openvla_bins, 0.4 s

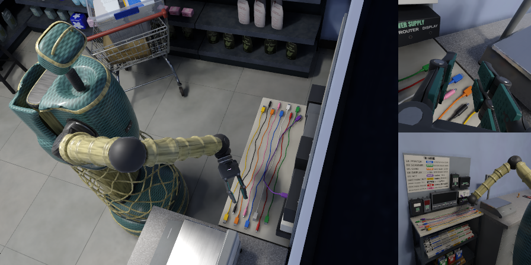R 163 263 1455, 34 93 -11, -94 34 -5, 36. Base. Camera 1503, -15 -54 -83

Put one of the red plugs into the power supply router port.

170 160 130 118 162 174 82 128 128 128
